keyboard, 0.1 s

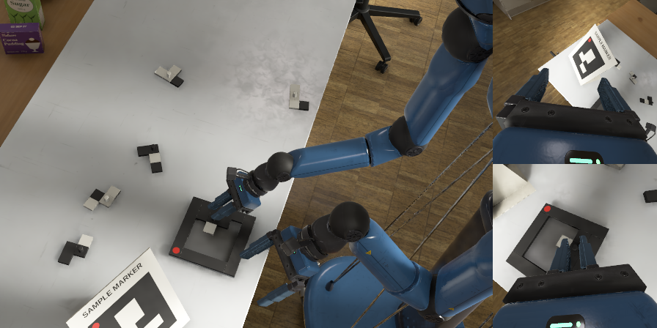R 46 1608 836, -70 68 -23, -31 0 95, 21. L 120 1275 519, -72 64 -26, -33 0 94, 94. Base. Camera 1662, 7 85 52, 100 -8 0

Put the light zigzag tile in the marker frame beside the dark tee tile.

R> a8 r10 w9 j1 z19
